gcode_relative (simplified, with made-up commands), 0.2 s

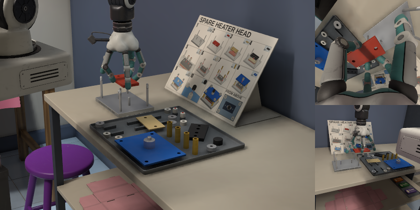R 501 129 133, 0 -1 -100, 98 -21 0, 56, tips 0 -35 146, 92 -30 144, 21 30 146, -21 29 146, -90 -29 144. Base. Camera -484 -1125 645, 63 69 -36, 74 -67 1

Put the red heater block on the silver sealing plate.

G91 G1 X28.0 Y36.4 Z-5.9 A-0.3 B0.1 C0.5 S40.6
M100 (index) -1.8 0.1 0.5
M100 (middle) 1.0 -0.1 -0.1
